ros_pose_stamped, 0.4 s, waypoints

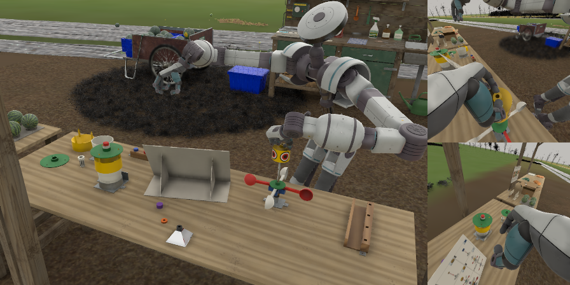R 829 -216 453, 21 30 -93, 82 -57 0, 20, tips 24 30 133, 25 87 135, 8 54 93. L 457 269 309, -44 -19 -88, -40 92 0, 8, tips 25 -37 133, 27 -75 135, 9 -56 79. Base. Camera 1397 1494 1085, -39 -80 -45, -90 43 1
right_pose: {position: {x: 0.8292, y: -0.2161, z: 0.4534}, orientation: {x: -0.871, y: -0.454, z: -0.167, w: 0.087}}
right_gripper: {position: 0.0202}
right_thumb: {thumb_x: 0.0241, thumb_y: 0.0298, thumb_z: 0.1331}
right_index: {index_x: 0.0252, index_y: 0.0866, index_z: 0.1352}
right_middle: {middle_x: 0.0084, middle_y: 0.0541, middle_z: 0.0927}
left_pose: {position: {x: 0.4574, y: 0.2690, z: 0.3091}, orientation: {x: 0.195, y: -0.949, z: 0.052, w: 0.242}}
left_gripper: {position: 0.0077}
left_thumb: {thumb_x: 0.0246, thumb_y: -0.0373, thumb_z: 0.1328}
left_index: {index_x: 0.0272, index_y: -0.0746, index_z: 0.1354}
left_middle: {middle_x: 0.0090, middle_y: -0.0561, middle_z: 0.0785}
base: {forward: 0.0000, left: 0.0000, turn_left: 0.000}

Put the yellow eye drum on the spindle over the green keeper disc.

right_pose: {position: {x: 0.8294, y: -0.2159, z: 0.4532}, orientation: {x: -0.871, y: -0.454, z: -0.166, w: 0.086}}
right_gripper: {position: 0.0205}
right_thumb: {thumb_x: 0.0244, thumb_y: 0.0300, thumb_z: 0.1331}
right_index: {index_x: 0.0251, index_y: 0.0866, index_z: 0.1353}
right_middle: {middle_x: 0.0084, middle_y: 0.0541, middle_z: 0.0920}
left_pose: {position: {x: 0.4567, y: 0.2689, z: 0.2305}, orientation: {x: 0.195, y: -0.949, z: 0.053, w: 0.242}}
left_gripper: {position: 0.0000}
left_thumb: {thumb_x: 0.0252, thumb_y: -0.0450, thumb_z: 0.1304}
left_index: {index_x: 0.0285, index_y: -0.0661, index_z: 0.1313}
left_middle: {middle_x: 0.0091, middle_y: -0.0562, middle_z: 0.0786}
